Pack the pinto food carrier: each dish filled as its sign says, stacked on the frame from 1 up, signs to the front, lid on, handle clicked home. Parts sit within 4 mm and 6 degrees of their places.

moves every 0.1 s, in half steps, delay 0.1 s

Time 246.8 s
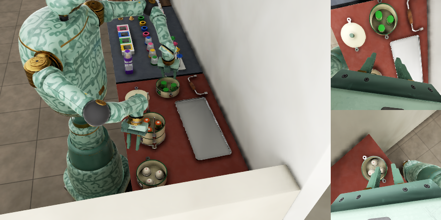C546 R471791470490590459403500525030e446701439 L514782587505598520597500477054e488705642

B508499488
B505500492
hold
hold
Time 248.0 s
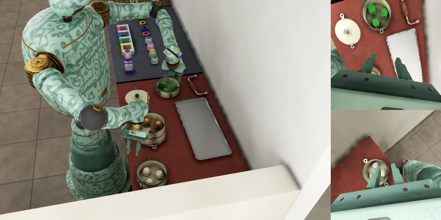C546 R471795464490592461403500525030e444703435 L519782581506598519596500473054e495705636

R506552493519474497500
R506548493521472497500
R505546495521472497500
R503546495521474499500
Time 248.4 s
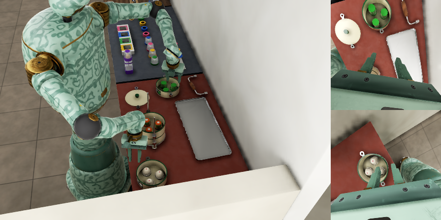C546 R473806463498597474400500507030e438709430 L519782581506598519596500473054e495705636

R503546495523474500500
R503546495522474502500
R503548495520474503500
R503546495518478503500
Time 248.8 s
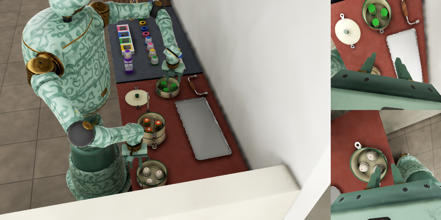C546 R473816462501599490401500487030e433715427 L519782581506598519596500473054e495705636

R502536494512484501500
R501524496508490500500
R501510498
hold
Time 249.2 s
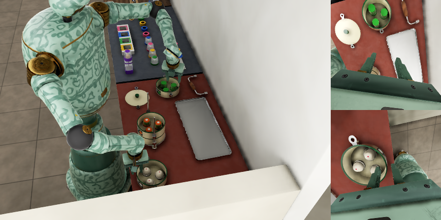C546 R474824461500600500403500474030e431720428 L519782581506598519596500473054e495705636

R500500500
hold
hold
hold
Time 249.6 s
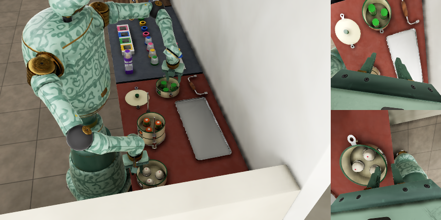C546 R474825461500600500403500474030e431720428 L519782581506598519596500473054e495705636

R498514499
R498532499
R498546501499500502500
R498548499
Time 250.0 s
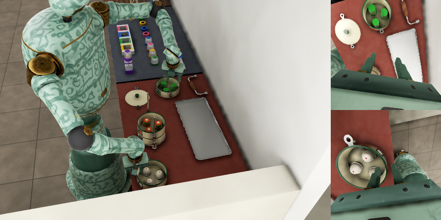C546 R474829461500600500403500474030e431722429 L519782581506598519596500473054e495705636

R498538501
R498526499
R500512500
hold
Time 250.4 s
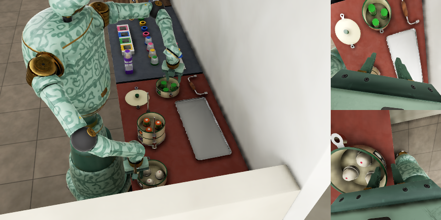C546 R473837461499600500403499474030e432728433 L519782581506598519596500473054e495705636

hold
R500500500500500500470
hold
hold
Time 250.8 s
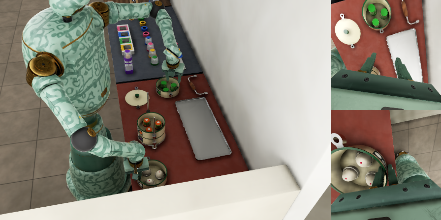C546 R474837461499600500403499474003e432728433 L519782581506598519596500473054e495705636

hold
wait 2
R498482499
R498464499
R499444502
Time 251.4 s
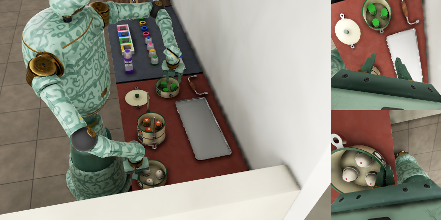C546 R473836461499600500403499474003e432728432 L519782581506598519596500473054e495705636

R499430504
R491424510
R482426520
R474430528
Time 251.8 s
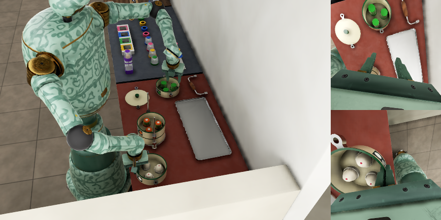C546 R473822461499600500403499474003e431719427 L519782581506598519596500473054e495705636

R469434533
R464438536500502500500
R463440540
R462440542
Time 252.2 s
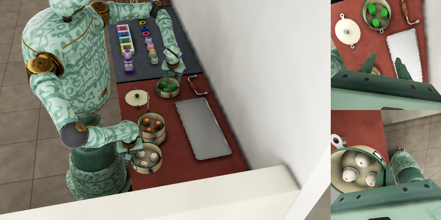C546 R466808468499600500403499475003e428711423 L519782581506598519596500473054e495705636

R462440542501500498500
R463442540
R461442539500502500500
R463442540
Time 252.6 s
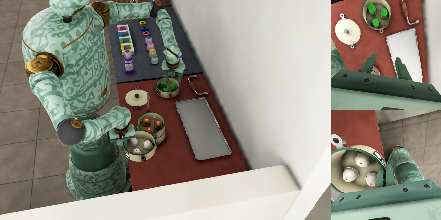C546 R459796477500600500403500475003e427705421 L519782581506598519596500473054e495705636

R464442542
R468442545
R472444551501502498500
R483448558
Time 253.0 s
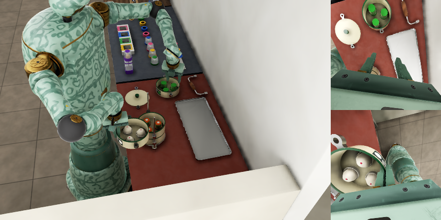C546 R451783485500600499403499476003e429700422 L519782581506598519596500473054e495705636

R496454563
R509462567
R521470570
R531480570501502498500
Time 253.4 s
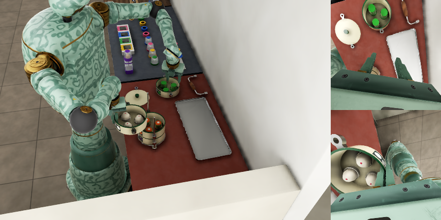C546 R450773498500600499403500477003e440697430 L519782581506598519596500473054e495705636

R540488568
R545494565
R548496562
R548498560
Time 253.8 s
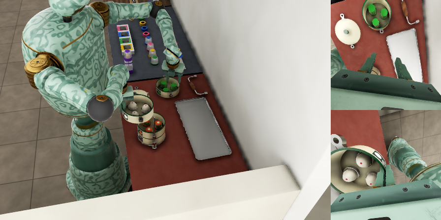C546 R458771513499600499402499478003e451697443 L519782581506598519596500473054e495705636

R547498558
R541498550501502498500
R531498541
R522498526
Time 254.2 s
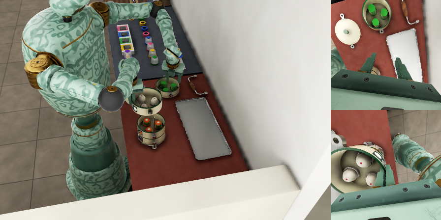C546 R468771525499600499402499479003e458698456 L519782581506598519596500473054e495705636

R512498516
R506498508
hold
hold
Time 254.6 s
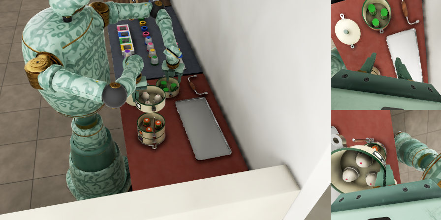C546 R471771530499600499402499479003e460698460 L519782581506598519596500473054e495705636

hold
R498496499501500498500
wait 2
R500498500
R500502500501500498500
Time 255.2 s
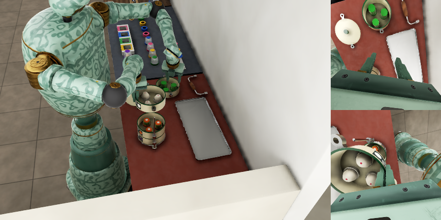C546 R471771530500600499402500479003e460698460 L519782581506598519596500473054e495705636

R500518500502500499500
R500534500504502499500
R500544500
R500544500
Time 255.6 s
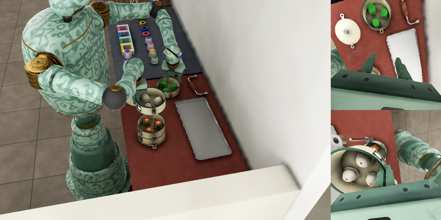C546 R471776530500600501402500480003e460701459 L519782581506598519596500473054e495705636

R499534502
R499524502
R499516502
R500512500
